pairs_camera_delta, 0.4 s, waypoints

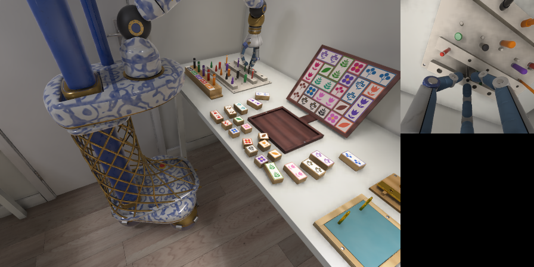R 262 -370 1082, 2 75 66, -43 -59 69, 17, tips 0 -17 146, 14 8 146, -14 8 146. Base. Camera 1312, -2 -76 -65

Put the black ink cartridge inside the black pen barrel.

position x=+0 y=+8 z=+7 rotation rx=+0.1 ry=+0.1 rz=-0.1 grip=+1 thumb thumb_x=+0 thumb_y=+0 thumb_z=+1 index index_x=+1 index_y=+0 index_z=+1 middle middle_x=-1 middle_y=+0 middle_z=+1 | base forward=+0 left=+0 turn_left=+0.0
